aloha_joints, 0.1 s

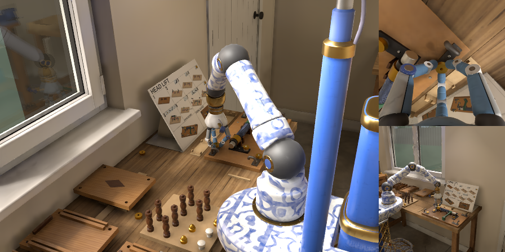R joints 36 48 -14 87 14 46 -65, 433 -379 48, 1 -1 -100, 98 18 0, 19, tips 0 -18 146, 15 8 146, -16 8 146. Torso joints 518. Base. Camera -152 901 893, 43 -77 -47, -89 -46 -5
[0.634, 0.840, -0.237, 1.519, 0.245, 0.801, -1.141, 0.14, 0.000, -0.018, 0.146, 0.015, 0.008, 0.146, -0.016, 0.008, 0.146, 0.518, 0.000, 0.000, 0.000]

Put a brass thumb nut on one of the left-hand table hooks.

[0.636, 0.850, -0.234, 1.519, 0.247, 0.791, -1.142, 0.03, 0.000, -0.008, 0.141, 0.000, 0.001, 0.138, 0.000, 0.000, 0.138, 0.518, 0.000, 0.000, 0.000]
